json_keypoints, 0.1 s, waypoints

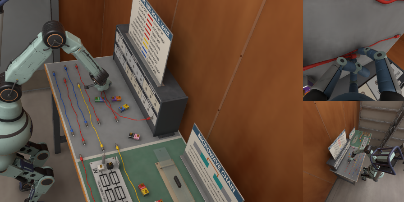R 481 90 11, 26 51 -82, 38 72 57, 31, tips 0 29 102, 18 11 147, -18 11 146. Base. Camera -18 -1400 1418, 36 64 -68, 92 -36 16
{"arm": {"points": [450.0, 28.3, 109.0, 471.1, 71.4, -3.9, 490.7, 108.4, 25.4], "thumb": [0.0, 28.7, 102.4], "index": [18.0, 10.9, 146.7], "middle": [-17.8, 10.9, 146.3]}, "base": [0.0, 0.0, 0.000]}

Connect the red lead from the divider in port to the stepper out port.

{"arm": {"points": [450.3, 28.6, 108.4, 472.9, 74.7, -2.1, 489.1, 105.7, 22.4], "thumb": [0.0, 28.6, 102.4], "index": [10.0, 5.8, 146.7], "middle": [-9.8, 5.9, 147.3]}, "base": [0.3, 0.0, 0.000]}
